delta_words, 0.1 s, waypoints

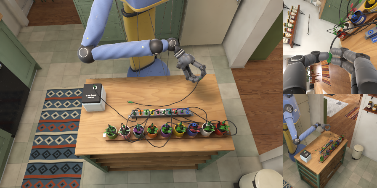R 309 917 624, 64 43 -64, -43 89 17, 3, tips 0 -14 158, 15 10 160, -15 13 160. Base. Camera 2071, -4 87 50, 100 4 0

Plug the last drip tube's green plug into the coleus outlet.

R right 23 down 81 near 26 tipnear 6 cw 5 tipleft 24 close 3t500522484i500482489m500480488 B500500500
